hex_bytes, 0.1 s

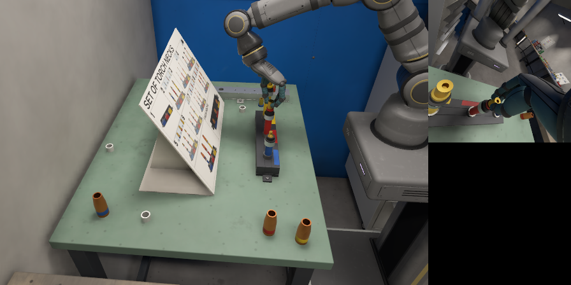R 150 473 735, 0 100 0, 79 0 -61, 7, tips 12 29 104, 20 47 106, 5 49 105. Base. Camera 627, 0 64 77, 100 0 0

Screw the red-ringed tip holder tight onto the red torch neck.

7FE803801804803AA2FFF800800800800800800800800800800800800
